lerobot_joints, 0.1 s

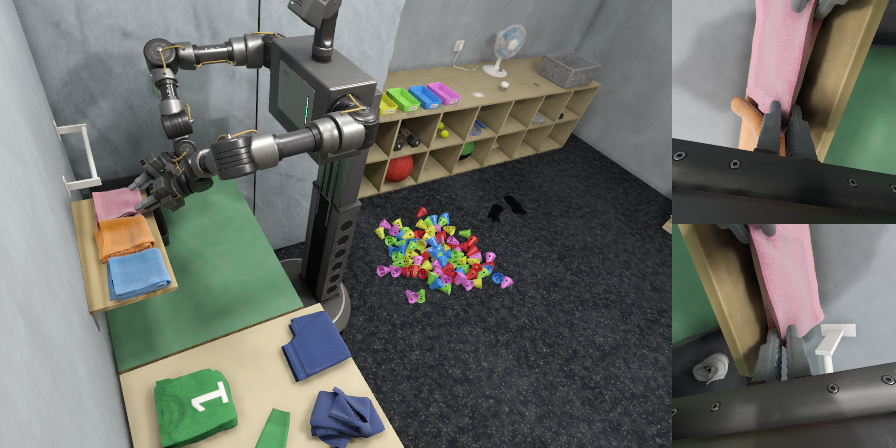R joints 88 18 -124 104 -34 -67 68, 640 -114 1089, 86 6 -50, 50 -5 86, 7. L joints 91 2 -128 93 -29 -58 68, 648 -14 1088, 84 -22 -50, -50 4 -86, 8. Torso joints 935. Base. Camera 800 1064 2058, -48 -54 -69, -82 55 15
{"right_j1.pos": 88.5, "right_j2.pos": 17.9, "right_j3.pos": -123.6, "right_j4.pos": 104.2, "right_j5.pos": -33.6, "right_j6.pos": -67.3, "right_j7.pos": 67.8, "right_grip.pos": 7, "left_j1.pos": 90.8, "left_j2.pos": 1.8, "left_j3.pos": -127.5, "left_j4.pos": 93.1, "left_j5.pos": -29.1, "left_j6.pos": -58.1, "left_j7.pos": 67.6, "left_grip.pos": 8, "t1.pos": 934.7, "forward.pos": 0.0, "left.pos": 0.0, "turn_left.pos": 0.0}

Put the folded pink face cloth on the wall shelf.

{"right_j1.pos": 88.2, "right_j2.pos": 17.7, "right_j3.pos": -124.2, "right_j4.pos": 104.2, "right_j5.pos": -32.9, "right_j6.pos": -67.9, "right_j7.pos": 67.6, "right_grip.pos": 4, "left_j1.pos": 90.4, "left_j2.pos": 1.5, "left_j3.pos": -128.3, "left_j4.pos": 92.9, "left_j5.pos": -28.0, "left_j6.pos": -58.8, "left_j7.pos": 67.2, "left_grip.pos": 6, "t1.pos": 934.7, "forward.pos": 0.0, "left.pos": 0.0, "turn_left.pos": 0.0}
